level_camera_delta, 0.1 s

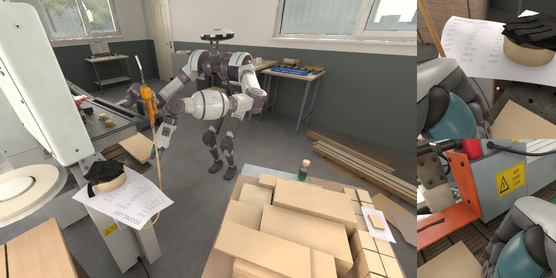R -595 524 1052, -5 75 -66, -99 3 10, 0, tips 30 55 100, 26 61 154, 8 55 93. L -271 524 714, -47 88 9, -11 -15 98, 0, tips 30 -55 100, 25 -63 155, 9 -55 93. Base. Camera 1461, -1 52 85, 100 3 0

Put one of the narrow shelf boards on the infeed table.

R484510466498498500500t500501500i507466482m500500500 L460509487500502502500t500500500i508536480m500501501 B500500500
